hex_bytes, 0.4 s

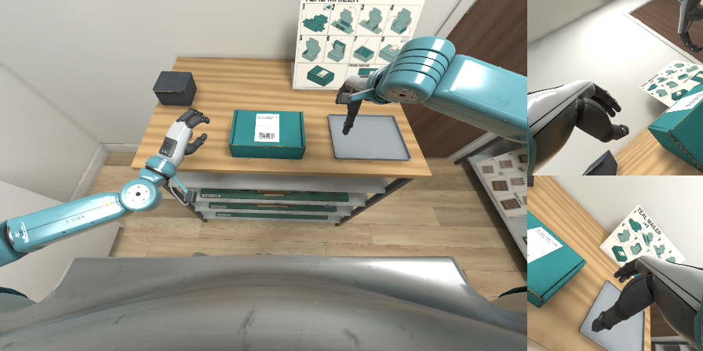R 214 362 379, 0 100 5, 4 -5 100, 90, tips 15 -6 125, 21 99 125, 4 99 126. L -162 383 346, 32 52 79, -19 86 -48, 29, tips 15 -25 125, 21 -69 125, 4 -69 125. Base. Head 0 62. Camera 525, 0 88 47, 100 0 0

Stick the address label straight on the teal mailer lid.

80080080080080080010C80080080080080080080080080061F74D69E8008008007AC7FF8318018007D68008007D5800800800800800800
